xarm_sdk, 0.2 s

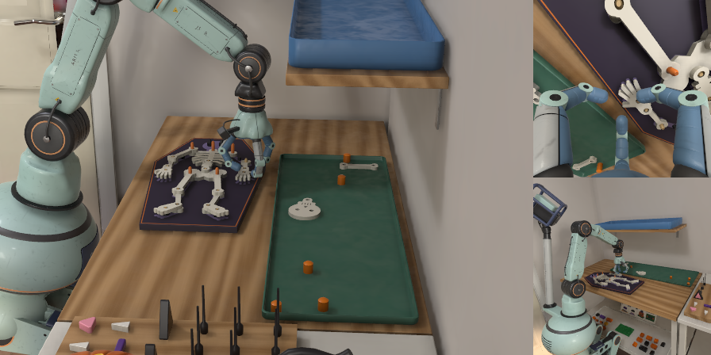R 430 -35 42, -2 0 -100, -38 93 1, 43, tips 0 -30 132, 26 15 133, -26 14 132. Base. Camera 561 -1755 745, -5 92 -38, 100 6 1
arm.set_servo_cartesian([430.2, -34.6, 41.6, 179.6, -0.9, -157.9])
arm.set_gripper_position(258)
arm.move_thumb(0.0, -29.7, 132.3)
arm.move_index(25.6, 15.1, 132.8)
arm.move_middle(-25.6, 14.4, 132.5)
base.move(0.0, 0.0, 0.0)

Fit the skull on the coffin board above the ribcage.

arm.set_servo_cartesian([468.1, -60.2, 39.1, 179.4, -0.3, -148.9])
arm.set_gripper_position(306)
arm.move_thumb(0.0, -33.6, 133.3)
arm.move_index(29.5, 17.0, 134.7)
arm.move_middle(-29.5, 17.4, 134.5)
